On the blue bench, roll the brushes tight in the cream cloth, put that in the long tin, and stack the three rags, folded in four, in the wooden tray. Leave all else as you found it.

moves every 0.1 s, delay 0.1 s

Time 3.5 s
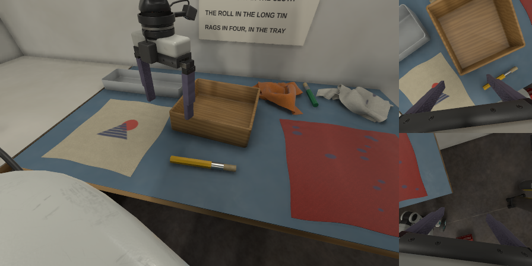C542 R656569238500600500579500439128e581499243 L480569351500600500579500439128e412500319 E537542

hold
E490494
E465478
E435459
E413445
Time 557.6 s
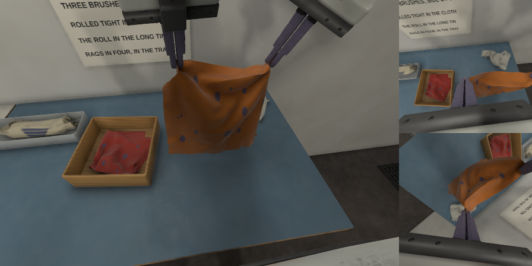C550 R541555349485592536425465556003e614515288 L488551342494590544598498517002e423508286 E490550

R500510498497500500500 L500504498497500500500
R501511494497499499500 L501507494497500499500
R501512492497500499500 L501509492497500499500
R501512490496500500500e502500498 L501511491496500500500
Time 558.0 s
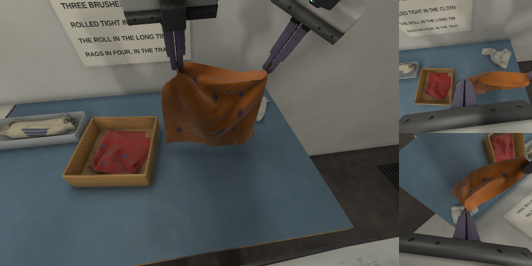C550 R542560348486594532425469558003e613517289 L488554341495591540598498517002e423509287 E490550

R502513489495500500500 L501512489495499500500
R502513488496500499500 L502512487495499499500
R502514486496500499500 L502512486495500499500
R502514483495500499500 L502513483494500499500
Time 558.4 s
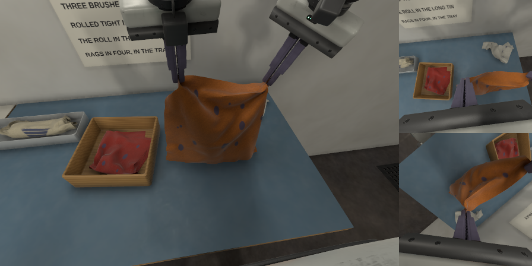C550 R542565344486595527425472560003e614518288 L488559337495594534598498518002e423511288 E490550

R503514480494500499500 L503514480494500499500
R504514479494500499500 L503515479494500499500
R503515478495500499500 L503516478494500499500
R503515477495499500500 L503516478494500500500
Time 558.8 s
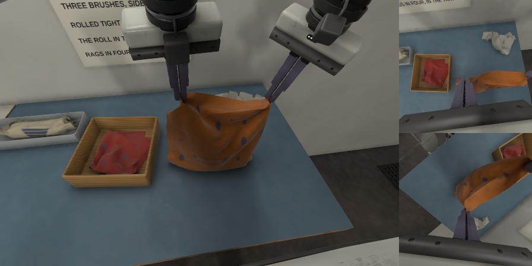C550 R543572335487597519425478562003e616520286 L489565329497596526598498518002e421515288 E490550

R503515478494499500500 L503515478494500500500e499504501
R503515479494500499500 L503515478494500499500
R503516480494500499500 L502515480494500499500
R502516481495500499500 L503516481494500499500
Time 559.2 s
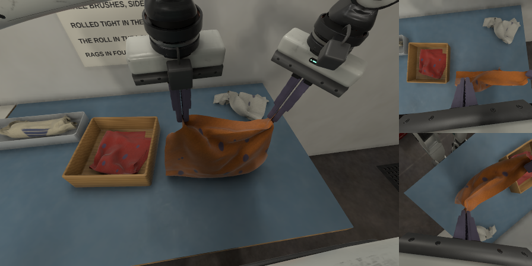C550 R544579325488599511425484564003e619523284 L491572319498598518598499518002e420518289 E490550

R502516481495500499500 L503516480495500499500
R503516480494500499500e505501495 L503516480495500499500
R503515480494500499500e504503496 L503516480495500499500
R503514480495500499500e504505496 L503515480495500500500
